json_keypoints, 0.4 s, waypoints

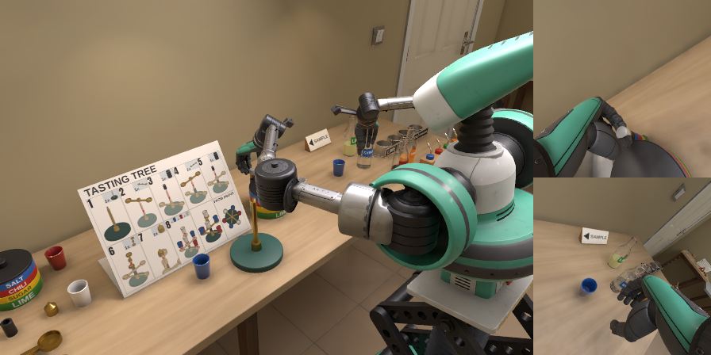R 517 -265 951, -1 0 -100, 57 -82 0, 37, tips 15 21 125, 21 73 126, 4 73 126, -12 74 122, -27 75 109. L 698 80 919, 1 -1 -100, -99 -14 -1, 14, tips 17 -32 124, 16 -62 125, 4 -62 124, -12 -56 121, -27 -57 110. Base. Camera -206 772 1556, 66 -55 -51, -65 -76 -3
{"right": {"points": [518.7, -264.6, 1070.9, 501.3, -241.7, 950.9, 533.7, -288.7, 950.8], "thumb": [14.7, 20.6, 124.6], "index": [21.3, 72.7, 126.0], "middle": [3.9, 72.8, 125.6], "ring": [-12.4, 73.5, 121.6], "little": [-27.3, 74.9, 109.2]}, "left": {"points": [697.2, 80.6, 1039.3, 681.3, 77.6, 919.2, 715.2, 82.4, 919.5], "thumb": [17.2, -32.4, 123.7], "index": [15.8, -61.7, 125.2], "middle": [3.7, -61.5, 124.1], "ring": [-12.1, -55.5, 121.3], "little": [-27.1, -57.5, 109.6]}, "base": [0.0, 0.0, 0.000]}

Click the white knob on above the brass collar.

{"right": {"points": [520.6, -263.8, 1070.2, 502.9, -241.0, 950.3, 535.4, -288.0, 950.2], "thumb": [14.5, 20.4, 124.6], "index": [21.3, 72.1, 126.0], "ring": [-12.4, 73.6, 121.5], "little": [-27.3, 75.1, 109.2]}, "left": {"points": [698.5, 82.5, 1024.3, 688.1, 80.7, 904.3, 707.9, 83.6, 904.2], "thumb": [19.3, -67.3, 106.7], "index": [19.7, -38.7, 116.0], "middle": [4.7, -52.6, 121.1], "ring": [-12.1, -55.4, 121.3], "little": [-27.0, -57.4, 109.6]}, "base": [0.0, 0.1, 0.000]}
